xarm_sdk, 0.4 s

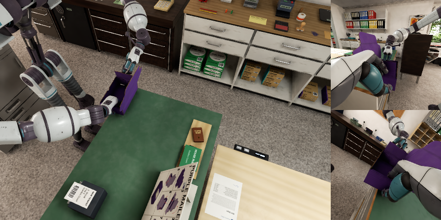R 499 -112 863, -1 24 -97, 2 97 24, 3, tips 21 44 152, 30 67 155, 6 69 155. L 449 133 946, -39 -53 -75, -52 80 -30, 41, tips 22 -27 153, 29 -88 154, 5 -89 154. Base. Camera 1019 -703 1879, -19 56 -81, 93 36 3
right.set_servo_cartesian([499.3, -112.1, 863.3, 166.0, -0.9, 179.3])
right.set_gripper_position(24)
right.move_thumb(21.4, 44.4, 152.3)
right.move_index(30.0, 67.3, 154.7)
right.move_middle(5.5, 69.1, 154.5)
left.set_servo_cartesian([448.7, 132.8, 946.2, -158.5, -35.9, -160.4])
left.set_gripper_position(292)
left.move_thumb(21.8, -27.3, 153.1)
left.move_index(29.4, -87.9, 154.2)
left.move_middle(5.0, -89.3, 154.4)
base.move(0.0, 0.0, 0.0)

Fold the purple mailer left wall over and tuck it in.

right.set_servo_cartesian([498.7, -108.5, 853.3, 165.3, -0.9, 179.4])
right.set_gripper_position(0)
right.move_thumb(24.1, 69.6, 142.6)
right.move_index(29.0, 50.0, 147.3)
right.move_middle(6.2, 59.9, 150.3)
left.set_servo_cartesian([452.8, 125.3, 945.1, -156.9, -29.1, -164.0])
left.move_thumb(21.8, -27.4, 153.1)
left.move_index(29.5, -88.0, 154.2)
left.move_middle(6.0, -89.1, 154.7)
base.move(0.3, 0.0, 0.0)
